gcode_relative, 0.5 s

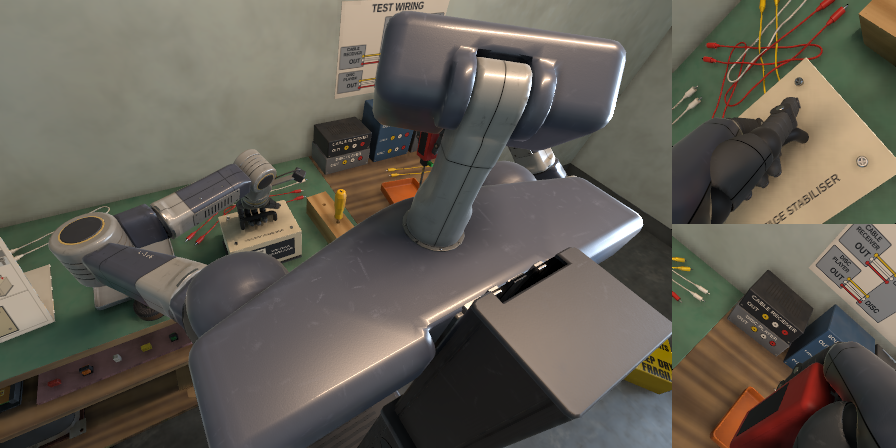R 396 -374 320, 0 0 -100, 100 0 0, 36, tips 18 13 124, 22 64 127, 5 63 127, -12 55 121, -28 56 109. L 452 70 125, -33 4 -94, -94 9 33, 0, tips 65 -95 80, 23 -66 96, 5 -67 101, -13 -63 97, -33 -107 100. Base. Camera -118 230 789, 57 -38 -73, -48 -87 8

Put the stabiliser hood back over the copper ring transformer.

T1 G91 G1 X0.0 Y0.0 Z0.0 A0.0 B0.0 C0.0 S20.8
T2 G91 G1 X3.9 Y3.9 Z0.0
